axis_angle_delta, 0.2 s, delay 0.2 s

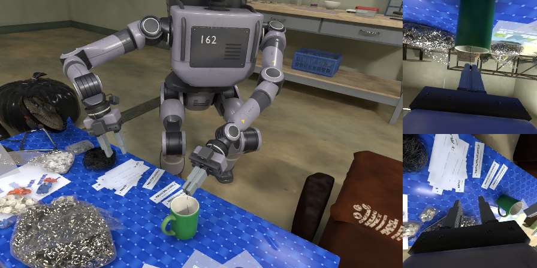R 438 -378 516, 13 29 -95, 22 92 31, 40. L 625 -183 504, 64 -65 -40, 73 68 5, 4. Camera 1181 -297 996, -84 21 -49, 20 98 7

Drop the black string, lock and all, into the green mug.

right position: 0.0 0.0 0.0
left position: 0.0 0.0 0.0; gripper: 0.0
